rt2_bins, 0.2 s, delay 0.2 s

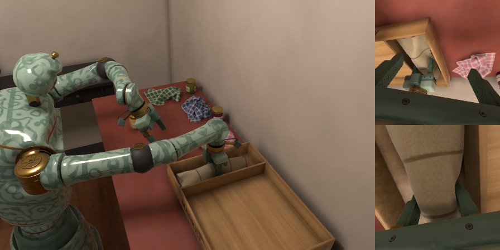R 705 -254 33, 0 -2 -100, 2 -100 2, 51. L 530 -137 175, 45 -22 -87, 43 90 0, 110. Base. Camera 308 -1020 906, 28 75 -60, 93 -36 -1

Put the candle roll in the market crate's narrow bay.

0 129 129 128 128 129 128 102 128 128 128 128 128 128 0 128 128 128
